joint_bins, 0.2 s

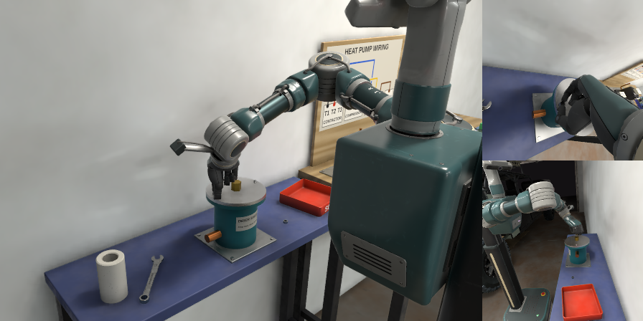R joints 104 18 -109 110 67 -97 129, 510 -5 932, 3 -3 -100, 80 -60 4, 2, tips 17 34 106, 18 58 108, 6 44 73, -10 40 65, -21 39 59. Torso joints 647. Camera -198 606 1407, 66 -65 -38, -69 -72 2

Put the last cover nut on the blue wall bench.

131 145 124 146 106 157 88 0 129 129 129 129 126 128 128 128 128 128 128 128 128 128 127 128
